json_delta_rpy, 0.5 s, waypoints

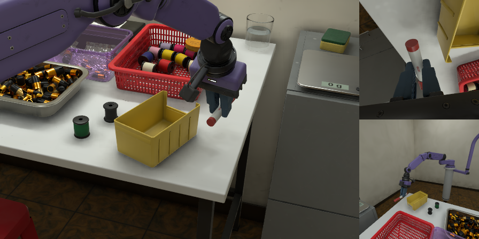R 692 250 84, 30 25 -92, -57 82 4, 16. Camera 212 -437 567, 42 74 -53, 88 -47 3

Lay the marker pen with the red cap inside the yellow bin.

{"arm": {"position": {"x": -83.5, "y": 19.0, "z": 36.2}, "rotation": {"roll": -1.0, "pitch": -0.5, "yaw": -5.6}, "grip": 0.00}}
